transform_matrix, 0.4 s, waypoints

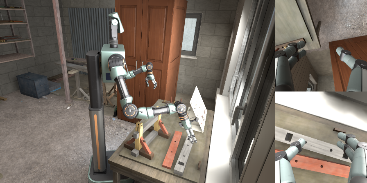R 568 -488 166, 42 -19 -89, -22 -97 10, 76, tips 0 -47 145, 12 46 147, -12 46 146. L 438 342 204, 16 10 -98, -67 74 -4, 72, tips 0 45 145, 12 -45 147, -12 -44 146. Base. Camera 77 -1409 915, 11 91 -40, 99 -11 3
right matrix: 0.881 -0.216 0.421 0.568 -0.148 -0.971 -0.189 -0.488 0.450 0.105 -0.887 0.166; gripper: 0.076; thumb: 0.000 -0.047 0.145; index: 0.012 0.046 0.147; middle: -0.012 0.046 0.146
left matrix: -0.725 -0.669 0.163 0.438 -0.662 0.743 0.101 0.342 -0.188 -0.035 -0.981 0.204; gripper: 0.072; thumb: 0.000 0.045 0.145; index: 0.012 -0.045 0.147; middle: -0.012 -0.044 0.146
base: 0.000 0.000 0.000

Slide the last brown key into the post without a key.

right matrix: 0.812 -0.352 0.465 0.571 -0.257 -0.932 -0.257 -0.591 0.524 0.089 -0.847 0.079
left matrix: -0.725 -0.669 0.162 0.438 -0.662 0.743 0.101 0.341 -0.188 -0.034 -0.982 0.204; gripper: 0.073
